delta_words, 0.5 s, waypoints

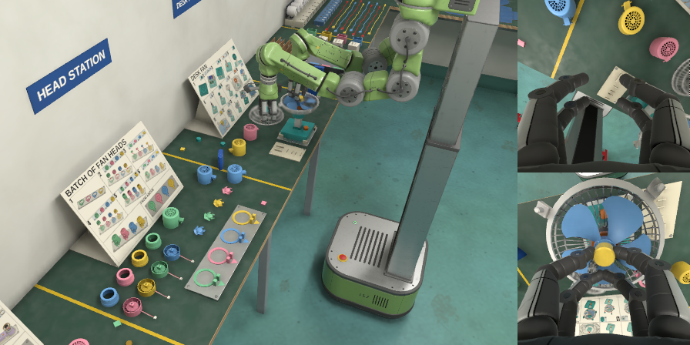R 189 1011 1720, 1 100 4, -51 4 -86, 18, tips 19 -16 145, 18 18 145, -18 3 145, -18 -6 145. L 57 978 1513, 0 100 0, -13 0 99, 39, tips 18 28 146, 18 -27 147, -18 -28 146, -18 28 147. Base. Camera 1197, 2 64 77, 100 -3 0

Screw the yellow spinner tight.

R right 4 up 1 away 4 cw 17 close 18t500534480i500452466m500455457r500546459 L right 0 tipaway 0 open 1t500500501i500501500m500500500r500500499 B500500500
